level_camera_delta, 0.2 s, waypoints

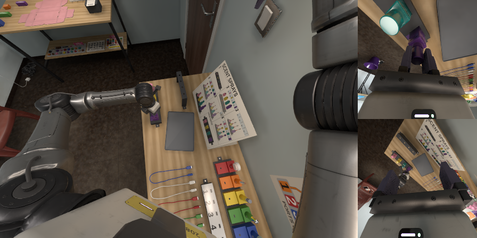R 153 159 402, 0 97 24, 91 10 -40, 94. L -149 618 288, 0 100 0, 82 0 -57, 26. Base. Head 24 69. Camera 750, 0 93 36, 100 0 0

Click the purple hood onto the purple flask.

R501500500500499501500 L500509500500500500475 B500500500
